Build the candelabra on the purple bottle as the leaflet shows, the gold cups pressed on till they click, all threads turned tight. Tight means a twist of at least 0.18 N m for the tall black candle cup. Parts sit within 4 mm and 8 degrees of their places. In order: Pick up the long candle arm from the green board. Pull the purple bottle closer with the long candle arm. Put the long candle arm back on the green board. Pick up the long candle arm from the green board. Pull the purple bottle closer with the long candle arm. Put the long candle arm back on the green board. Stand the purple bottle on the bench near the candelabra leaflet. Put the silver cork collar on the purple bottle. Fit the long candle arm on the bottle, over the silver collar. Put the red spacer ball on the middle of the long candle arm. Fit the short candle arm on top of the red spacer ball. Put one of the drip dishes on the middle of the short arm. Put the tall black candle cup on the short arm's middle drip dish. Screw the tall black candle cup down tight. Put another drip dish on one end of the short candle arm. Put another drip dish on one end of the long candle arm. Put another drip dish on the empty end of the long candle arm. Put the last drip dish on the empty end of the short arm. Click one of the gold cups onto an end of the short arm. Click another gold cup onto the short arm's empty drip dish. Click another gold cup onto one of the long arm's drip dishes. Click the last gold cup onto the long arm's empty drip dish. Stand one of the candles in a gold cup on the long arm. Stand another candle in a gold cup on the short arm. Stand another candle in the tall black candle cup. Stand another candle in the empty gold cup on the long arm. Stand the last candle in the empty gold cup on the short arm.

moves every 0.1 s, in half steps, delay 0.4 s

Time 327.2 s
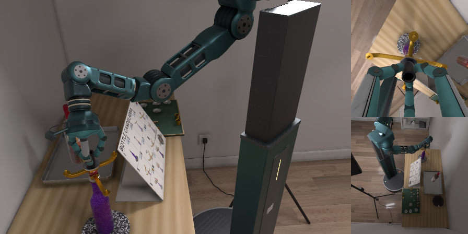C531 R436637422500600501468499595026t500477652i518510653m483510651e486602469

R502500500500486498500
R502500500m503498500
R500498500500510500500t500502500i495497498m502499499
R500500500500536502500t500508497i488493494m509495495
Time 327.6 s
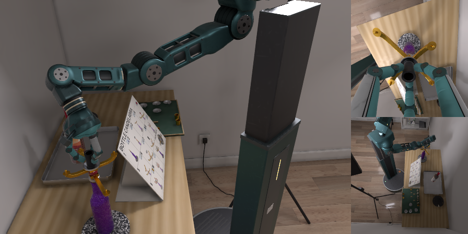C531 R436637422500600501422500562026t500477652i517510653m483510652e480585466

R502500500500564500500t500513495i481489490m516491491
R502500502500582500500t500514494i481489489m518489489
R504500500500598500500t500513494
R504500500500612502500i484491490
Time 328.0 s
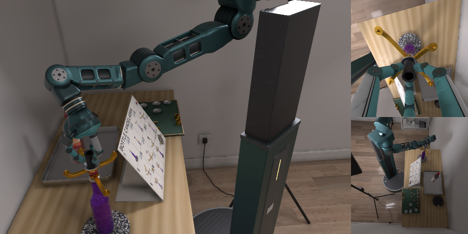C531 R436637422500600501423500564025t500477652i517510653m484509652e479582465

R504498498500616502500i485491491
R504498496500616502500t500514494
R502500496500616502500
R500500496498604502500m516490491
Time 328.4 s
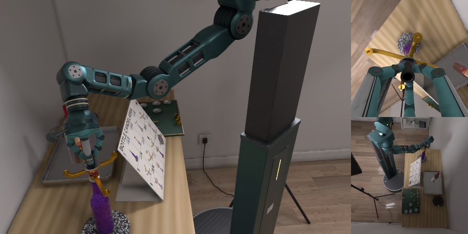C531 R436637422501600501475499597021t500478652i514508651m485509652e484599469

R497498494500562502500
R498498496500524502500
hold
Ri483490490m516489490
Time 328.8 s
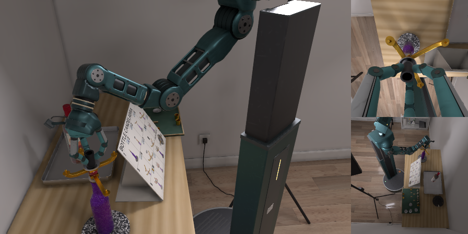C531 R436637423501600500553499585020t500477652i513508651m485509651e492611469

R496500496t500509496i489493494m511493494
R495500494502500502500t500502499i497498499m503498499
R495500494502484500500t500499500i501500500m499500500
R495500494502444500500t500498500i501500500
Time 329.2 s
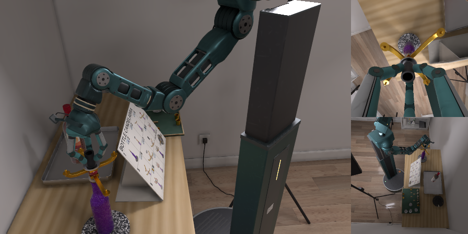C531 R437637422501600500567500574021t500478652i514508652m485509652e495613468

R496500496500406500500m500500499
R496500498498388500500
R496500500498398500500t500503501i499499500m500500501
R498498500498440500500m499500501
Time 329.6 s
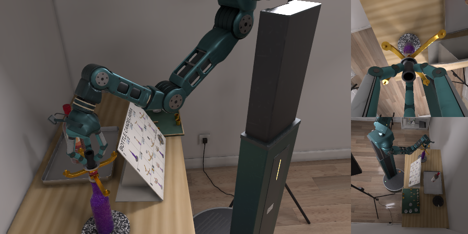C531 R436637422501600501561499579024t500478652i517510653m483510652e494612467

Rt500504501
R500500500500500498500t500505500
R500500500500516500500t500506499
R500500500500556500500t500502499i496498498m504497498
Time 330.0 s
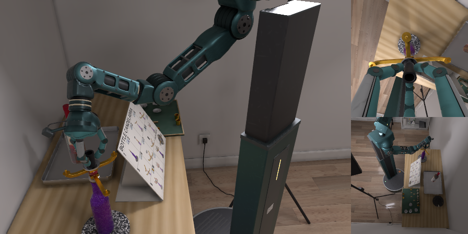C531 R436637421500600501495499600026t500478652i518510653m481511653e488606469

R500500502502594500500t500507496i488493494m512493494
R500500502500610500500t500512493i482490490m519489490
R500500500500600502500t500516492i481489489m521488488
R502498498500560502500t500515493i482490490
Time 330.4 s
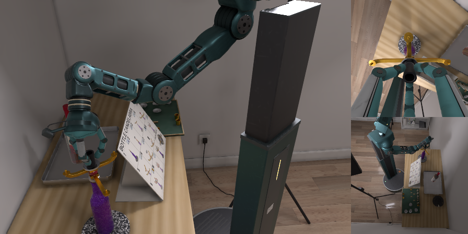C531 R436637421500600500500500600024t500482653i518510653m481511653e487605469

R500498498500522502500m520489489
hold
hold
Rt500509496i488493494m513493494
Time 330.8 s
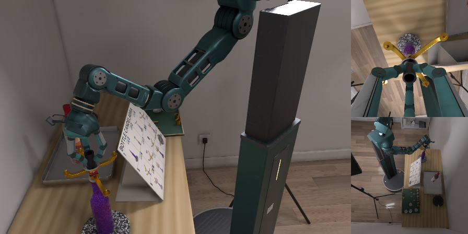C531 R436637422501600500565499576021t500482652i515509652m483510652e494611468

Rt500502499i497498499m503498499
Rt500499500i501500500m499500500
Rt500499500i501501500m499501500
Rt500498500i501501500
Rt500498499i502501499m499501499
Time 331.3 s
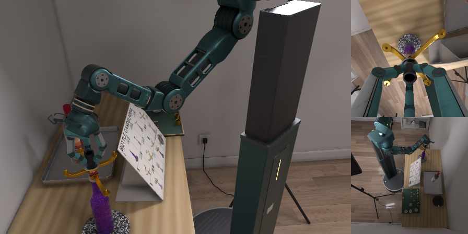C531 R436637422500600500567500574021t500482652i516509652m483510652e495612467

Rt500494500i505503499m496502499
Rm495503499
Rt500496501m497502500
Ri502501501
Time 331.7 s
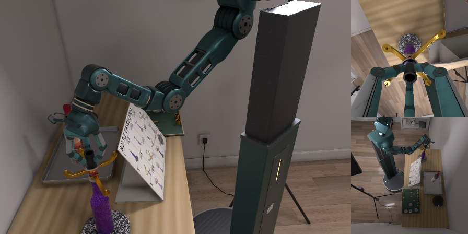C531 R436636421500600500567500574026t500480652i518510653m480511653e495612467

R500494502t500499500m501500500
R502476504502500504500t500499500
R503458516505502506500
R506448546507502507500
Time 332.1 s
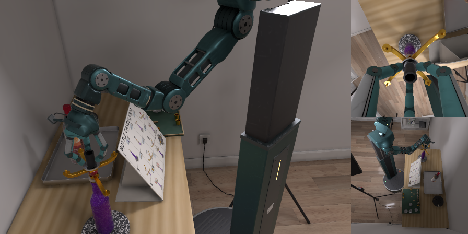C531 R436637421500600500567500574036t500475652i523513652m476514652e495612467

R509450580507504507500t500496500i503502500m497502500
R512468611502508504500t500490500i508505500m492505500
R514488629498512500500
R514504639498516498500
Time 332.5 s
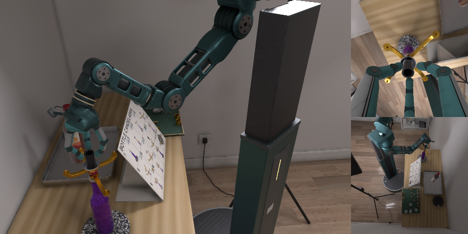C531 R436631424497600502568500573037t500474652i523514653m477514652e494611466

R514514637498518496500
R516520637498522496500
R516524635498524496500
R518528635498526496500
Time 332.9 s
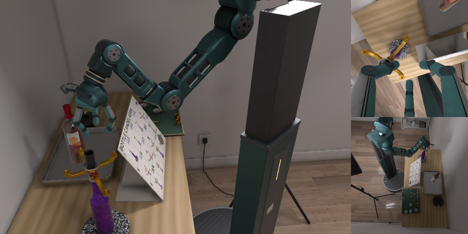C531 R438625446494600503572503569054t500464652i530517653m470517652e494616475

R518530635500528496500
R518530633500528498500
R516530631500530498500
R518530631500530498500
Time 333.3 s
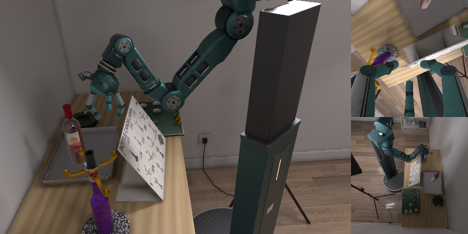C531 R441629474496600501582503557056t500464652i531518653m469518652e496624491

R520530633500530498500
R522530633500528498500
R520528633500528498500
R522528631500528498500
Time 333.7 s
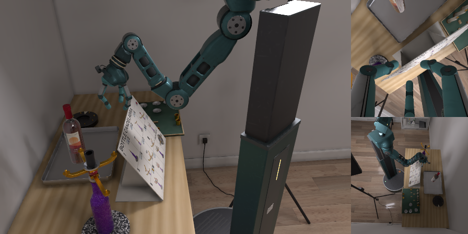C531 R445635502497600500592502538056t500464652i531518653m469518652e501631506

R522528631502526498500
R524530630502526500500
R524530630502526500500
R526530630502526500500
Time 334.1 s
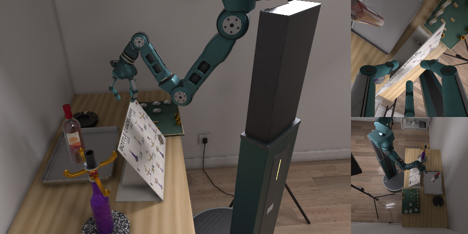C531 R449641530499600499598501518056t500464652i531518653m469518652e508634519

R524528630502526500500
R524530630502526500500
R524532630502524500500
R526534630502526500500
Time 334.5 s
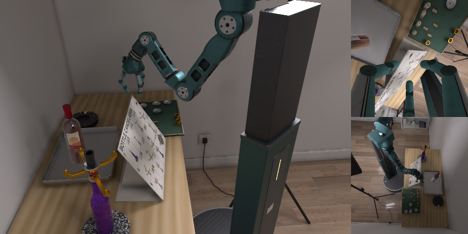C531 R454648557499600500600501500056t500464652i531518653m469518652e513634529

R526534630502526500500
R526534628502526500500
R525536626502526500500
R523534622502524500500
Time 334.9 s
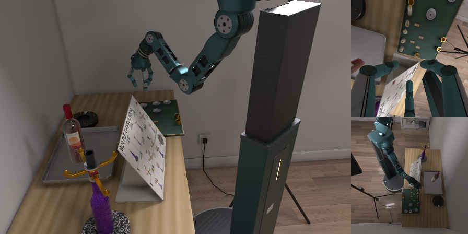C531 R460654584500600500598500482056t500464652i531518653m469518652e516632540

R520532613504522500500
R517526595504520502500
R513520573502516502500
R508512549502510502500
